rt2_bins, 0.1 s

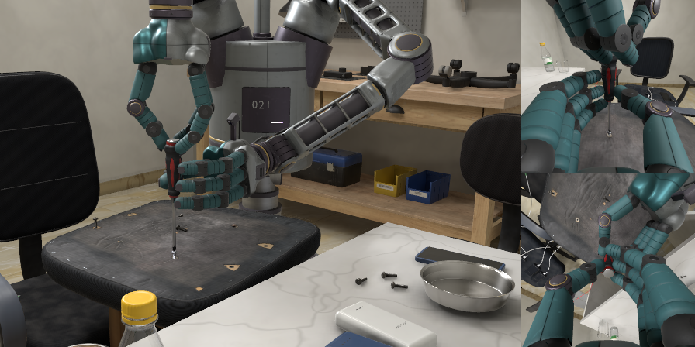R 821 -247 218, 0 0 -100, 5 100 0, 16, tips 0 -22 231, 37 7 232, 0 22 235, -37 18 234. L 827 -237 125, 75 -66 -1, -66 -75 0, 18, tips 0 26 232, 37 -26 234, 0 -20 235, -37 -14 235. Camera 2074 -178 461, -97 8 -25, 8 100 1

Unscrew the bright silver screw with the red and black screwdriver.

0 129 126 127 128 129 165 253 128 128 128 128 128 128 128 128 128 128 128 128 128 128 128 128 128 128 251 128 128 128 128 128 128 128 128 128 128 128 128
